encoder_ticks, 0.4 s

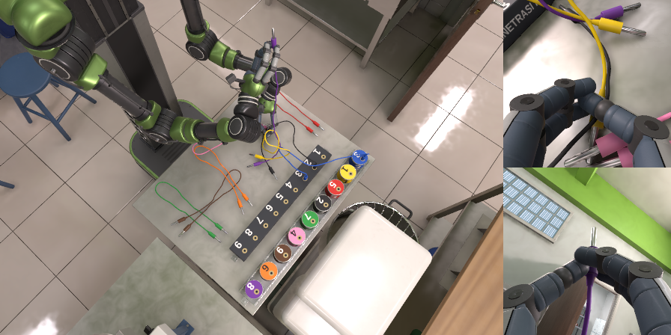R joints -22 28 99 110 -89 -20, 486 151 564, -4 67 74, 77 -45 45, 0, tips 0 -7 143, 12 -2 143, -12 14 148. L joints 16 -3 98 48 -108 -1, 504 159 24, 59 -56 -58, -80 -50 -33, 0, tips 0 0 142, 12 -1 145, -12 -1 145. Torso joints 623. Base. Camera 855 -362 1369, -21 26 -94, 76 65 1
1797,2368,3180,3294,1038,1816,0,0,-7,143,12,-2,143,-12,14,148,2228,2009,3163,2596,818,2033,0,0,0,142,12,-1,145,-12,-1,145,623,0,0,2048

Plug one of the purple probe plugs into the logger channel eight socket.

1795,2377,3184,3298,1037,1831,0,0,10,134,12,-11,138,-12,-10,136,2228,2009,3163,2596,819,2032,0,0,-16,132,12,14,136,-12,15,136,623,0,0,2048
